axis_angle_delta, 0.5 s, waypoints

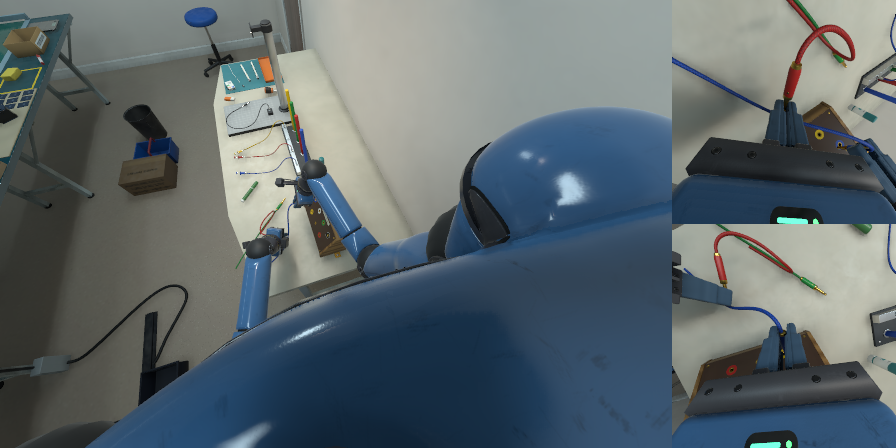R 556 -121 943, 25 29 -92, 94 -29 16, 10. L 493 -18 866, 45 -34 -83, 66 -49 56, 5. Camera 86 -30 1685, 39 -22 -90, -49 -87 0

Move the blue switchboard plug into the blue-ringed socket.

right position: 1.8 -2.0 -0.1; rotation: -0.77 0.64 -0.02 0.4; gripper: 0.0
left position: 0.0 0.0 0.0; gripper: 0.0
